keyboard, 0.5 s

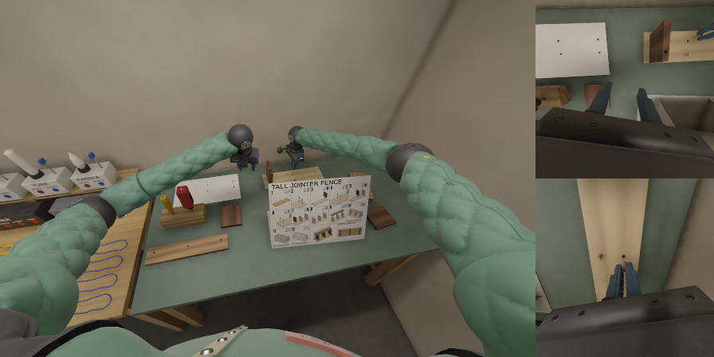R 143 779 799, 0 100 0, -44 0 90, 6. L -90 615 623, 2 97 26, 100 0 -7, 45. Base. Camera 860, 0 74 67, 100 0 0

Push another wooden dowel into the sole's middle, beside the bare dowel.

R> a3 f9 s1 x6 L> d1
